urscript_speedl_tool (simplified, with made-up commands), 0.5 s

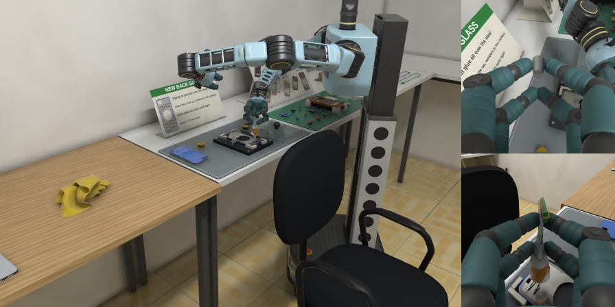R 94 564 1515, -12 17 -98, -99 -1 12, 0, tips 19 -4 129, 19 9 129, -19 12 129, -19 -10 129. L -68 445 1579, 34 48 81, 89 11 -44, 10, tips 18 13 130, 19 -13 130, -19 -6 131, -19 5 131. Base. Camera 685, 0 43 90, 100 0 0

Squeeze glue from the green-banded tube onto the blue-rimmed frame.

right: speedl(in_tool([0.002, 0.011, 0.013, 0.00, 0.00, 0.00]), a=5)
right: rq_move(255)
right: set_thumb([0.000, 0.000, 0.000])
right: set_index([0.000, 0.000, 0.000])
right: set_middle([0.000, 0.000, 0.000])
right: set_ring([0.000, 0.000, 0.000])
left: speedl(in_tool([0.000, 0.000, 0.000, 0.00, 0.00, 0.00]), a=5)
left: rq_move(255)
left: set_thumb([0.000, 0.000, 0.000])
left: set_index([0.000, 0.000, 0.000])
left: set_middle([0.000, 0.000, 0.000])
left: set_ring([0.000, 0.000, 0.000])
set_base([0.000, 0.000, 0.000])
